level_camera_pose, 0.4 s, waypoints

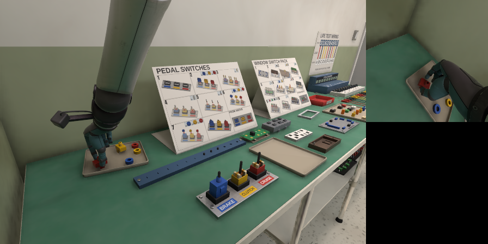R -242 302 482, -1 100 1, -70 -1 71, 15, tips 15 26 124, 15 69 125, 6 43 74, -10 40 66, -22 39 60. Base. Camera 330, 0 36 93, 100 0 0
R439575371499600501430499571015t500500500i500500500m500500500r500500500l500500500 B500500500

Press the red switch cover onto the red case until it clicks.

R439575371499600500430499571006t500506500i500493500
